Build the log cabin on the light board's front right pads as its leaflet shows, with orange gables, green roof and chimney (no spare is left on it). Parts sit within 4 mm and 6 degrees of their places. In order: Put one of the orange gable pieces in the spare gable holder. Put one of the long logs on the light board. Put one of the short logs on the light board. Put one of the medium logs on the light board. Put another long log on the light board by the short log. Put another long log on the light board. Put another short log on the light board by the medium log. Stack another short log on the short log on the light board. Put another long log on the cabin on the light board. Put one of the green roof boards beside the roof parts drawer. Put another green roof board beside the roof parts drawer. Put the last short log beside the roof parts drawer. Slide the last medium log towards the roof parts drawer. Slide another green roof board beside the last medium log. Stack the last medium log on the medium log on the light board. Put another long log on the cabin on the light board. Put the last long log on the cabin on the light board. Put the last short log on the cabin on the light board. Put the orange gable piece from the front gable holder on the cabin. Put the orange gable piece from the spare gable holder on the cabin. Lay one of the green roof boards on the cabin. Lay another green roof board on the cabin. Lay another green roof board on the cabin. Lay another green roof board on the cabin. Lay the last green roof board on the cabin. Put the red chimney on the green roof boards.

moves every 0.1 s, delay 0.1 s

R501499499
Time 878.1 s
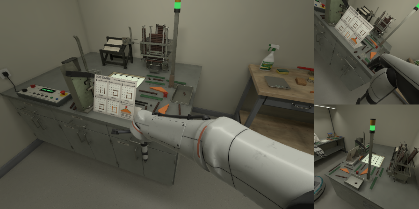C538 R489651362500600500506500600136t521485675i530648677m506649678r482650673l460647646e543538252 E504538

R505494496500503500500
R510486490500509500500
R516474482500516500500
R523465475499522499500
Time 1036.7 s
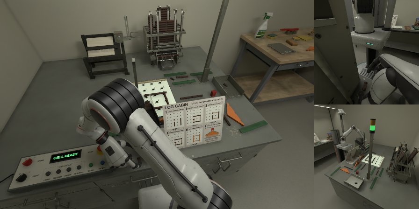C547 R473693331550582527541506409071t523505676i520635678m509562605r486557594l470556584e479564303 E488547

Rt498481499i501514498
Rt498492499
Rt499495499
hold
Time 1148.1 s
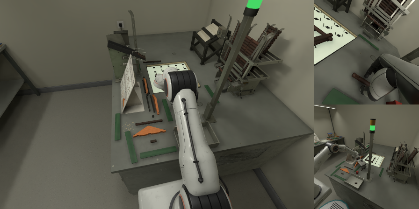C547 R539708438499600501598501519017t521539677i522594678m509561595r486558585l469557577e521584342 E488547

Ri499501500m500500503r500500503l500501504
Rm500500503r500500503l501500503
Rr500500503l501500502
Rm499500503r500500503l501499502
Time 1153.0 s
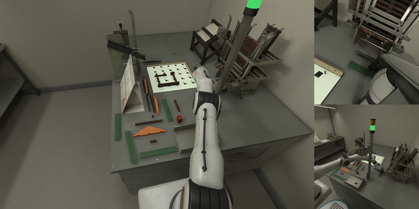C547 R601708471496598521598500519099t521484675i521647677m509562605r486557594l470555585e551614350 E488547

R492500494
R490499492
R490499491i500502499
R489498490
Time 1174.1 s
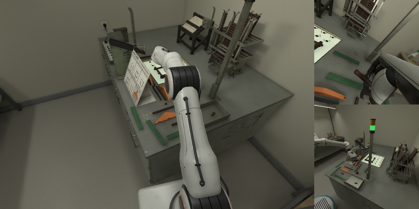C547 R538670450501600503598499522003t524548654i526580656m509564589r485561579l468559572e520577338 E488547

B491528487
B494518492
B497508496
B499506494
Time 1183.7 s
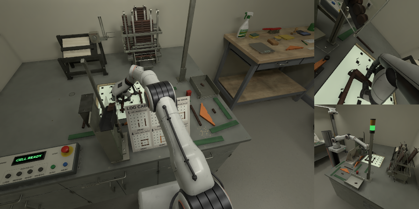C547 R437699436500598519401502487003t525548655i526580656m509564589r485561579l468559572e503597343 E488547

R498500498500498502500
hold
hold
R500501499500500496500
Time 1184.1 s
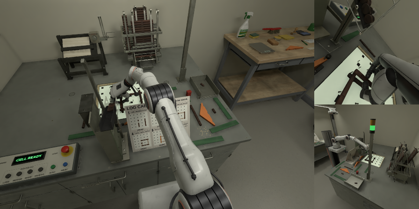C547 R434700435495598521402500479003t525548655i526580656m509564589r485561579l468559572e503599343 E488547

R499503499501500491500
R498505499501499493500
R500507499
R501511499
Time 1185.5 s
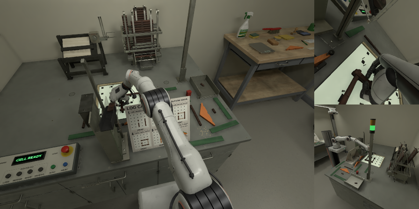C547 R434708435503598521403508478003t525548655i526580656m509564589r485561579l468559572e500606344 E488547

Rt500499500i500501500
Rt500498500i500501500
Rt500498500i500502500
Rt500497500i499502500
Rt500493500i499509500m500499505r500498503l501498503
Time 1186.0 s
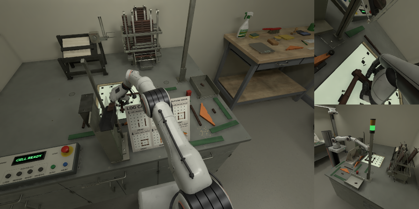C547 R434708435503598521403508478006t525546655i526583657m509564589r485561579l468559572e500606344 E488547

Rt500495500m500498510r500499505l500498505
Rt499498500i499506500m500498512r501496507l501497509
Rt500501500m500499510r500498508
Rm500500507r500500506l501500504
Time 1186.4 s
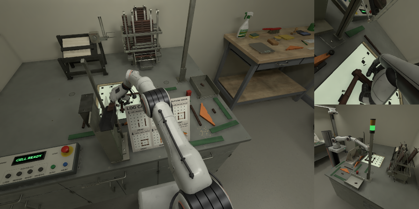C547 R434708435503598521403508478014t525541655i525591657m509562598r486559584l468557577e500606344 E488547

Rt500501500m500500503r500501505l501500502
R501495499m500500502r500500503l501500502
R501487499r500500503
R503480500500502499500r500499502l500500502
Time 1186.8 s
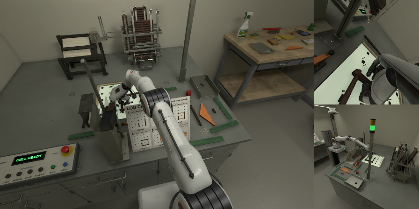C547 R434707435503598521403508478013t525542655i524591657m509561604r486558592l470556583e500604343 E488547

R508477500498506498500m499500501r500499502
R515480500496511496500
R526486501494520494500l501500501
R536490502492527493500
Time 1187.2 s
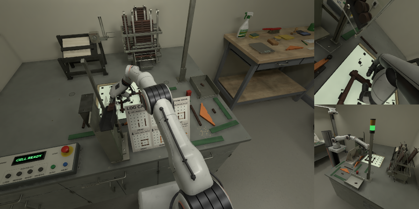C547 R439698435510598517401512491013t525542655i524591657m509561605r486557594l469556584e502596342 E488547

R544491502491531492500
R548490501491533491500
R549490500492533491500
R550491499493533491500
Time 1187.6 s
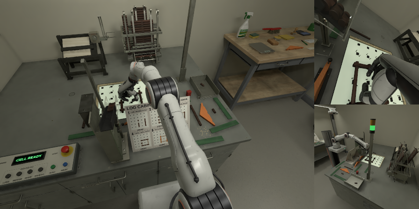C547 R459695435524597494410524535013t525542655i524591657m508561605r486557594l470556585e508587340 E488547

R549491498494533492500
R550491498495534492500
R551491498495533491500
R552492497496533491500
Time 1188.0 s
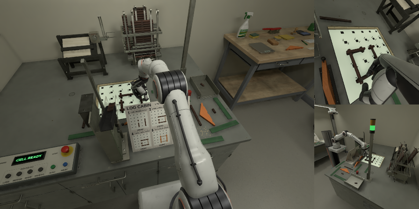C547 R477692433525593474436536568013t525542655i524591657m508561605r486557594l470556585e512581339 E488547

R552492496497534491500
R551491495497533491500
R550492494497531491500
R545493494498528492500
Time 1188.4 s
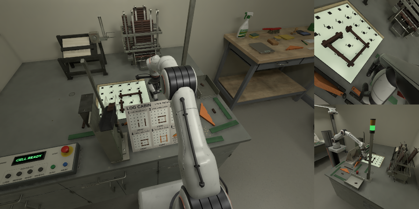C547 R499688431517589458482545588013t525542655i524591657m508561605r486557594l470556585e518576337 E488547

R534495495499521493500
R521496496499513495500
R510498498
R503499499
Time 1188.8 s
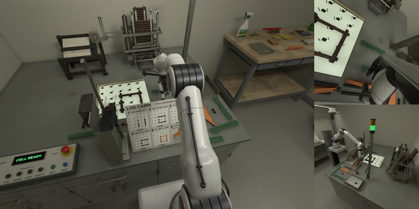C547 R514686429508587452516547587013t525542655i524591657m508561605r486557594l470556585e522573336 E488547

hold
hold
hold
hold
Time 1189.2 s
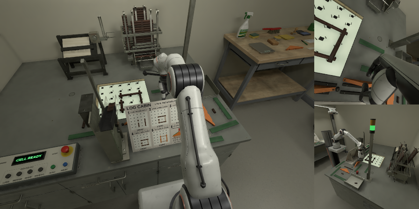C547 R515686429509587451517547587013t525542655i524591657m508561605r486557594l470556585e522574336 E488547

B506498501
R500499499500501500500 B518494503
B526491504
B523492504
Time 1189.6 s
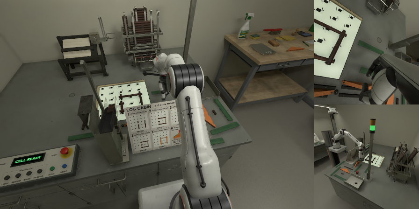C547 R514686430509587452517546587013t525542655i524591657m508561605r486557594l470556585e522574336 E488547

hold
hold
hold
hold
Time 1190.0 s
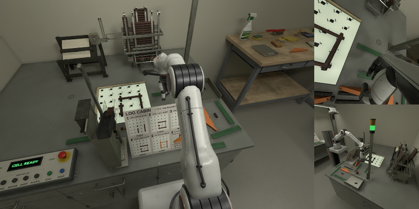C547 R515686429509587451517547587013t525542655i524591657m508561605r486557594l470556585e522574337 E488547

hold
hold
hold
R511503497501507498500
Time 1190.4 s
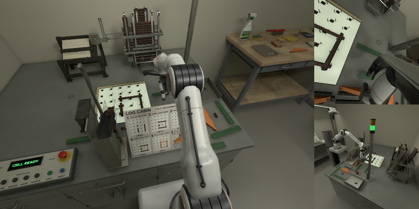C547 R514686429509587451517547587013t525542655i524591657m508561605r486557594l470556585e522574337 E488547

R524507495503514495500
R538512492505521492500
R547514491507527490500
R552516489508530489500
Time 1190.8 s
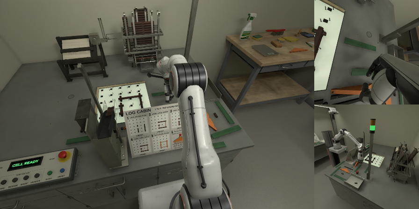C547 R529691427503589455548538579013t525542655i524591657m508561605r486557594l470556585e525572336 E488547

R553516488509531488500
R553517486509530488500
R552517485510530488500
R551516485510529488500
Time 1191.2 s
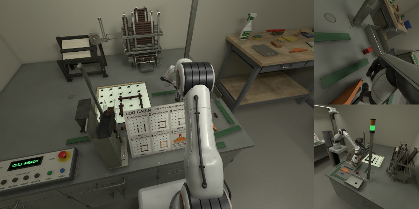C547 R549698422499594466580521556013t525542655i524591657m508561605r486557594l470556585e529572336 E488547

R547515486510527488500
R536513488508521490500
R524510491505514493500
R512505495503507495500
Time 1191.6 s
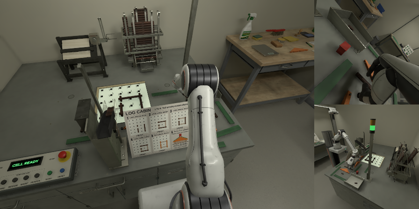C547 R567705418501598479597504524013t525542655i524591657m508561605r486557594l470556585e533574338 E488547

R504501498
hold
hold
hold
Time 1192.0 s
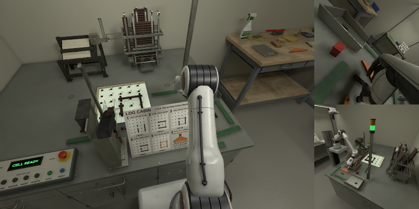C547 R569706417504598481598500521013t525542655i524591657m508561605r486557594l470556585e534576338 E488547

hold
hold
R499499499
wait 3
R500506500
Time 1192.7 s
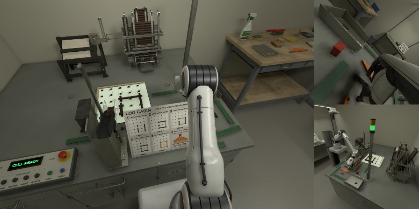C547 R569706417504598481598500521013t525542655i524591657m508561605r486557594l470556585e534576338 E488547

R500512501500501500500
R500515500
R499512499
R499509499
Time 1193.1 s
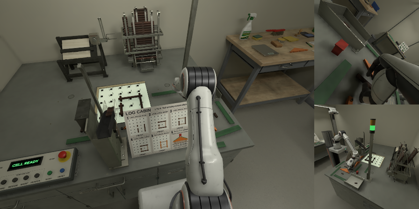C547 R569711418504598480598500520013t525542655i524591657m508561605r486557594l470556585e534580341 E488547

R500505500
hold
hold
hold
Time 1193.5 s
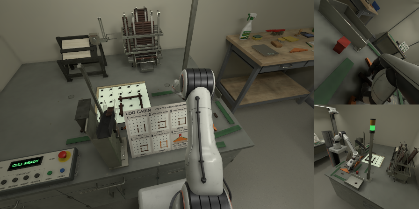C547 R569713418504598481598500520012t525542655i525591656m508561605r486557594l470556585e534581342 E488547

Rt500505500i501495500
hold
hold
Rt500503500i500495500
hold
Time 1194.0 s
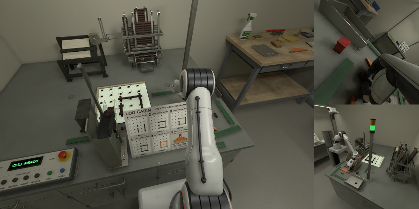C547 R569713418504598481598500520006t525547655i526587656m508561605r486557594l470556585e534581341 E488547

Rt500502500i500496501
Rt500499500i500500501
Rt500501499i500498499m500501500r500501499l500500499
Rt500504497i500496497m501500496r500500496l500500496
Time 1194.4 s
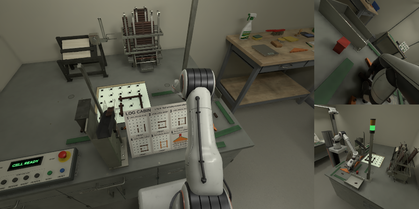C547 R569713418504598481598500520004t525548655i526584657m508561605r486557594l470556585e534581342 E488547

Rt501507497i501493497m501500495l501500496
Rm500500495r500500496l501501496
Ri501494498m500500495r500500496l501501496
Rt501506498i501494498m500500496r500500496
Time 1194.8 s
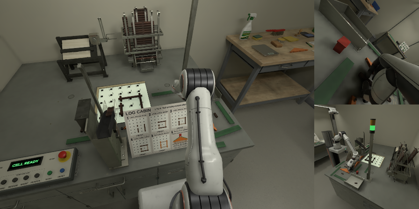C547 R569713418504598480598500520001t525549654i526582656m509561600r486557589l470556580e534581342 E488547

Ri501495498m500500496r500501496l500501497
R500494499t500503499i500497499m500500496r500501496l500501497
R500485499t500502499i500498499m500500496r500501496l500501497
R497478501500499500500m500501497r499501497
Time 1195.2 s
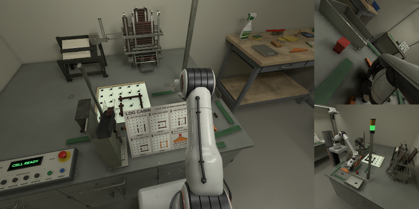C547 R569712418504598480598500520002t525549654i526582656m509561594r486557584l470558576e534580341 E488547

R493476504500497501500t500503499i500498499m500502498r499502498
R481479511499492501500i500497499m500501500
R465483521499485501500
R451487528499480501500t500503499r500501500
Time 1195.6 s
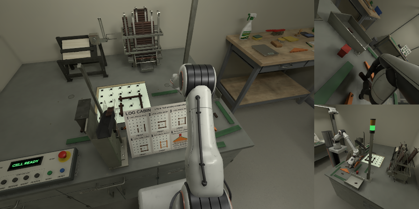C547 R560702423505598480595502533002t524549654i526582656m509563592r486559582l469558575e530575338 E488547

R443489530500478500500m500501499r500501499
R440491530500477500500t501504498i501496498m500501498l500501499
R438493529501477500500t501505498i501495498r500501498l500501498
R437494527501477500500t501506498i501495498m500500498r500501498
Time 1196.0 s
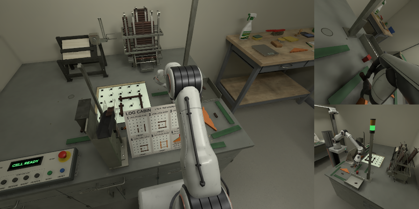C547 R538698435512598482581502559001t524550654i526581656m509564591r486560581l469559574e522576338 E488547

R436495525501477500500t501505499i501495499
R435497521501477501500t500504499
R433498516501477501500t499500503i500499503m499498516r500497514l501496512
R432499513502478501500t499501503i500499503
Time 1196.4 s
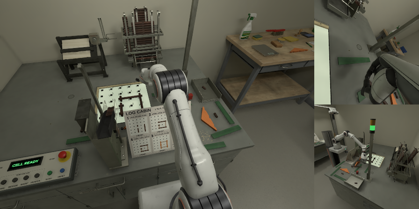C547 R510697446518597487555501583000t525556652i527575654m509563590r486560580l469559573e511580338 E488547

R432500510502479501500t499502502
R433499508502480500500t500504500i500498500m500501504
R432499506502480500500t500503498i500496498m500501500r500500499l501500500
R432500505503479501500t501505497i501493496m500500496r500500496l501501497
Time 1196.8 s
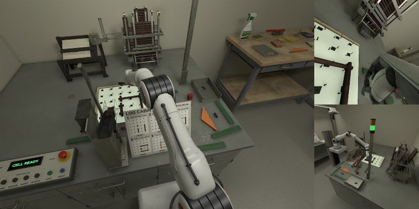C547 R480696451523597494527499596000t524557655i527576657m509561605r486557594l470555585e501585337 E488547

R432500505504478501500t501507496i501491495m500500495l501501496
R434500505504479500500m500500495r500500496
R437500504504480501500m500500495r500500496l501501496
R447501503504483502500m500500496r500500496
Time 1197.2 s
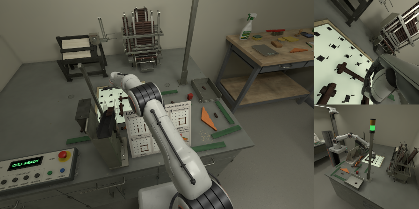C547 R447697454525597507491495599000t524558654i527574656m509562599r486557589l470556580e489595335 E488547

R462501502504488502500m500500496r500501496l501501497
R478502501503493502500m500500496r500501496l500501497
R492500500m500500496r500501496l500501497
Rm500500496r499501496l500501497
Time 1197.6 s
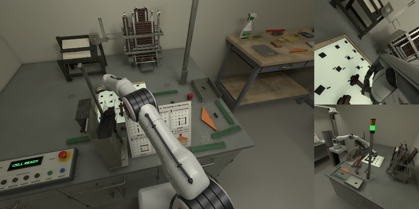C547 R435697455523596514479491597000t524558654i527574656m509562594r486558584l470558576e486599334 E488547

R502499500m500501496r499501497l500501497
Rr499501497
R508499499500502500500t501505497i501495497m500501500r500501499l500500499
R520498497499505500500t500497499i499504499m500501505r500500504l501499502
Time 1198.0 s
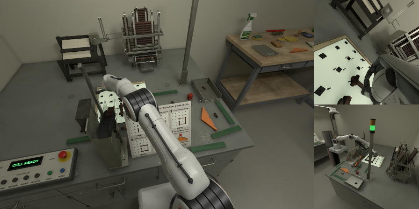C547 R436697455522597514480491597000t524558654i527574656m509563590r486559580l469559573e486598334 E488547

R535497495498510501500t500488502i498513500m500499513r500498511l501497508
R549496493497515501500t500485501i498515500m500500509l501497510
R558497491496517500500t500488501i499512501m500500505r500499507
R563497489496518500500i499506500m500500503r500500503l500500505
